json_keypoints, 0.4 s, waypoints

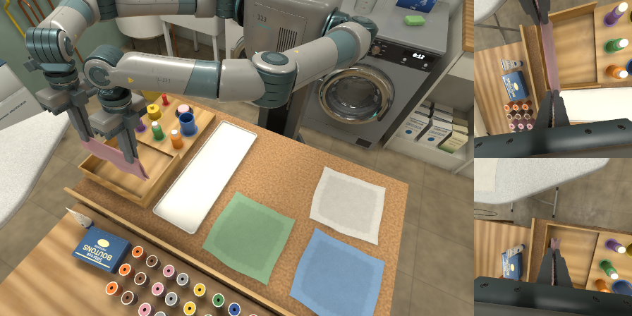R 740 -294 998, 19 2 -98, -98 -8 -20, 5. L 727 -129 1000, 19 2 -98, -98 -8 -19, 5. Base. Camera 921 319 1585, -49 -29 -82, -53 85 2
{"right": {"points": [716.9, -296.1, 1115.5, 752.4, -292.9, 1000.2, 728.0, -294.8, 995.3]}, "left": {"points": [703.5, -131.7, 1117.7, 714.5, -130.2, 997.5, 738.9, -128.3, 1002.4]}, "base": [0.0, 0.0, 0.000]}

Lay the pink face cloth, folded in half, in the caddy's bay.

{"right": {"points": [715.8, -312.0, 1112.4, 752.8, -309.4, 997.5, 728.1, -311.3, 992.3]}, "left": {"points": [703.5, -147.4, 1114.6, 715.3, -146.0, 994.5, 739.9, -144.0, 999.6]}}
